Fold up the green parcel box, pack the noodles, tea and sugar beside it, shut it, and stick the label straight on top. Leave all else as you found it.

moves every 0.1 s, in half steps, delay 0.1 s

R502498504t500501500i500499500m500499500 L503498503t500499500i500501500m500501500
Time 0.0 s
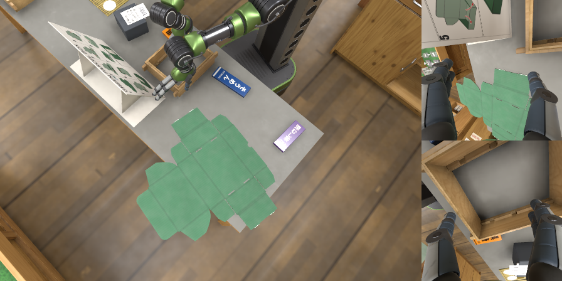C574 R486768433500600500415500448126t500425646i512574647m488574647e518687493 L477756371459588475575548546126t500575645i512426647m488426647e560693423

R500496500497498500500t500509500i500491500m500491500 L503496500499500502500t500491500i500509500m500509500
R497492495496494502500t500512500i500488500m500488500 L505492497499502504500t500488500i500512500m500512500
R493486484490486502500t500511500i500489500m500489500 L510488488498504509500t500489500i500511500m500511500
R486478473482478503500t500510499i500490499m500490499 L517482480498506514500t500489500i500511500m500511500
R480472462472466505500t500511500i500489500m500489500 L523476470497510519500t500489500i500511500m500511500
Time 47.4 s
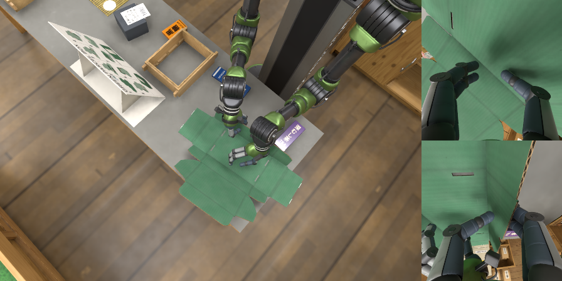C574 R545781340534593484553495585006t500495637i512518646m488519646e552758444 L543785306445579474583552482038t500525644i512470647m488470647e622758376

R500518503501506498500t500497503i500492497m500491497 Lt500517504
R500530503509498492500t500513494i500484494m500483494 Lt500518503
R498536499515494489500t500518490i500483493m500481493 Lt500519503
R495532493516492487500t500518490i500483493m500482493 Lt500520503
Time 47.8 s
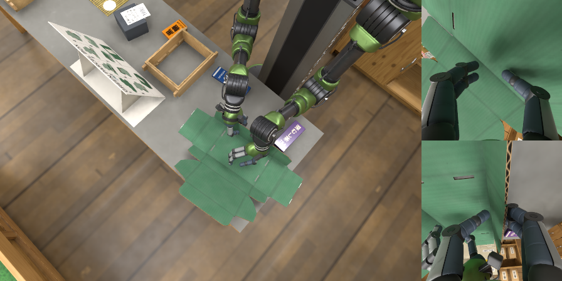C574 R545782341533593482557495582005t500491642i512512644m488514644e552758445 L542785307445579474583552482040t500526645i512470647m488470647e622758376

R492526494518492489500t500515491i500484493m500483492 Lt500521503
R494524495515494492500t500513493m500482492 Lt500522503
R495524496514494493500t500514493i500481492m500480492 Lt500522502
R496526499510496495500 Lt500523502
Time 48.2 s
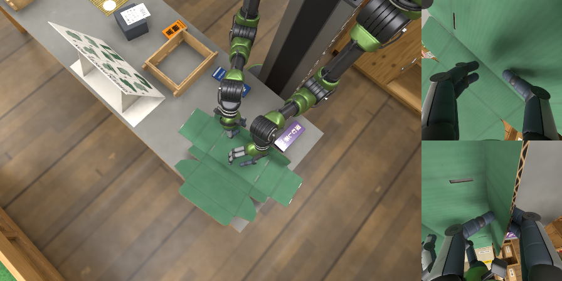C574 R545784340540591490553486584000t500498637i512510643m488511644e550757440 L542785307444579474583553481041t500528645i512470647m488470647e622758376

R496530499m500480491 Lt500524502
R496530499504498498500
Lt500525501
R496528502 Lt500526501
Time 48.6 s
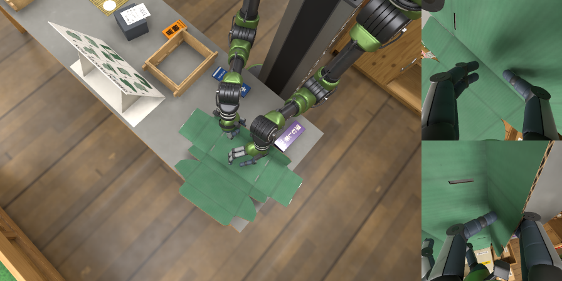C574 R545785340542591494551482584000t500501635i512512645m488513645e549756437 L542785307444579474583553481042t500529645i512470647m488470647e622758376

hold
Lt500526501
L503524500t500527501
Lt500527500
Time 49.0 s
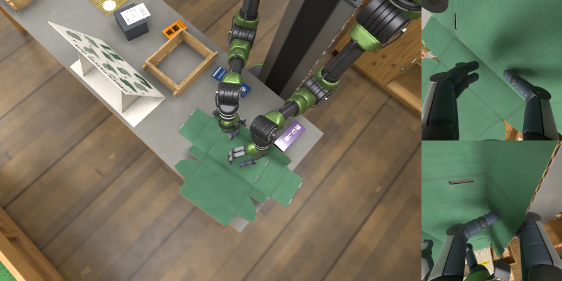C574 R544786340542591495551482584000t500502635i512512645m488514645e549756437 L542784307444579474583553481043t500529645i512470647m488470647e622758376

Lt500528500
Rt500507498i500484493m500482493
R496524502t500502499i500494498m500494498 Lt500528500
R497520500t500499500i500501500m500501500 Lt500528500
R498512499t500498500i500502500m500502500 Lt500529500
R501502498500500500500
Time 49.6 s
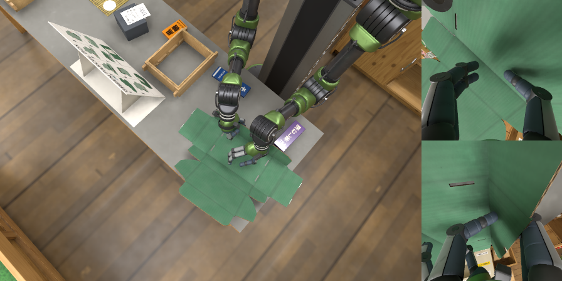C574 R544787340542591495551481584000t500501635i512514646m488516646e550756438 L542785307444579474583553481043t500530645i512470647m488470647e622758376

R503494497498500499500 Lt500530501
R503488497496500499500
R501486496493502502500
R500486497489504507500i500498499m500499499 Lt500530501
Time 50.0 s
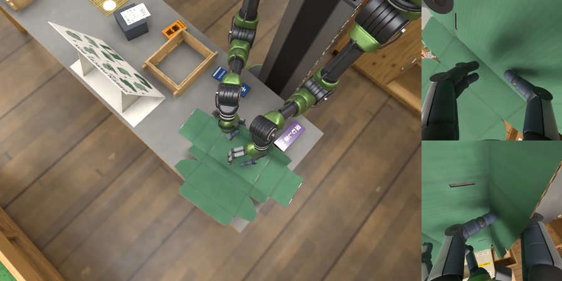C574 R544786340542591494551482584000t500500635i512515646m488517646e550756438 L542784307444579474583553481044t500531645i512470647m488470647e622758376

R498488499487506510500
R498488499484508513500t500485510i500502501m500501500
R496492499484508513500t500486509i500498500m500497499
R497498497488508511500t500495505i500493498m500492498
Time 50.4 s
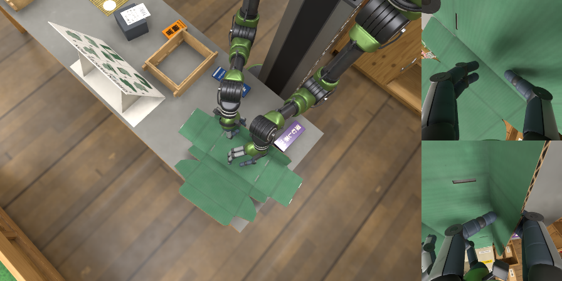C574 R544784340538592488554489583004t500497637i512517646m488518646e551757441 L541784307444579474583553481044t500531645i512470647m488470647e622758376

R497504497t500509496i500487495m500486495
R497510497499502502500m500488496
R497514497504500498500t500491503i500502501m500501501
R497516497505498497500t500486506i500505503m500505503 Lt500530500
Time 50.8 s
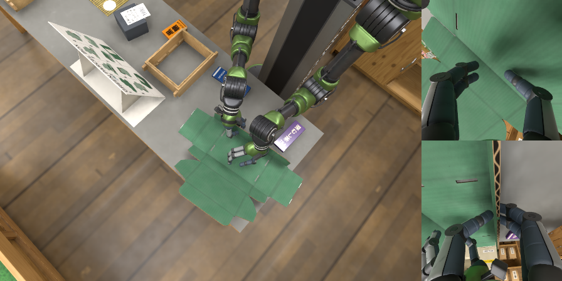C574 R544784340533593482557496582000t500495640i512512645m488512644e552758444 L541784307444579474583553481044t500531645i512470647m488470647e622758376

R498516496507498495500t500486506i500506503m500505503
R500512497t500495502
hold
Rt500501499
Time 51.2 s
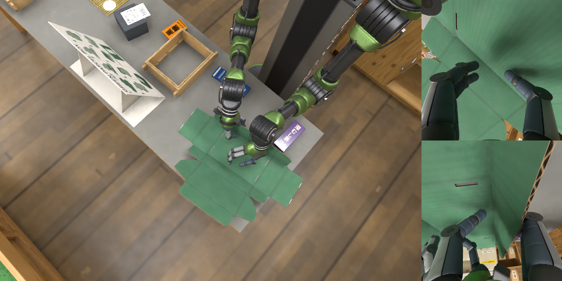C574 R543786339535592484556492582020t500482646i512518648m488519648e551758443 L541784307444579474583553481045t500531645i512470647m488470647e622758376

Ri500498499m500497499
hold
Rm500496498
Ri500498499m500496498
Rm500495498
hold
Ri500498499m500495498
R500500497503498500500m500494498
R500500497505496497500
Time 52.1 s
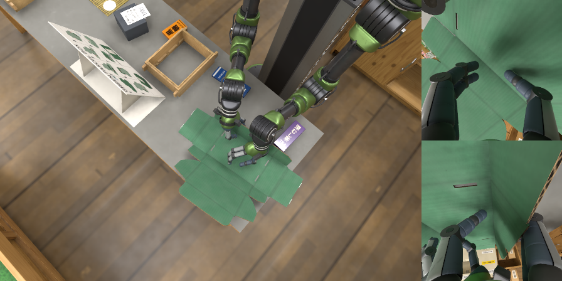C574 R543787340536592485556492582018t500483645i512517647m488518647e551758443 L541784307444579474583553481045t500531645i512470647m488470647e622758376

R501500498508494494500m500494498
R501500498512494492500t500504500i500499500m500497499
R500500500513494490500i500501500m500499500
R500500500512494492500t500505500m500501500
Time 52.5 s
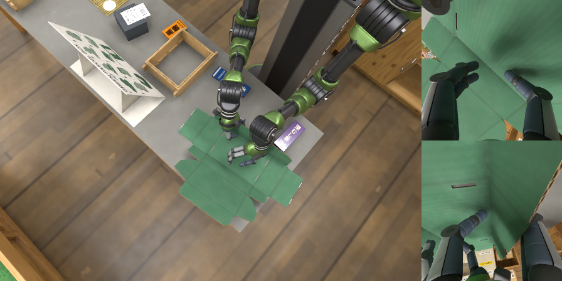C574 R544787340539592490553487584015t500484645i512516646m488517646e551757441 L541784307444579474583553481045t500531645i512470647m488470647e622758376

R500502500509496492500t500505500
R501502498t500505500
Rt500505500
R501502498t500505500
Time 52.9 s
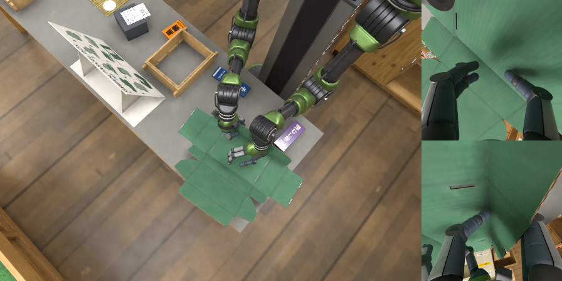C574 R544787340542590495551481584010t500491645i512517646m488517647e549756438 L541784307444579474583553481045t500531645i512470647m488470647e622758376

Rt500502499i500498499m500498499
R501504498t500510494i500490497m500490497
Rt500520487i500482493m500482493
R501506498t500526481i500477489m500477489
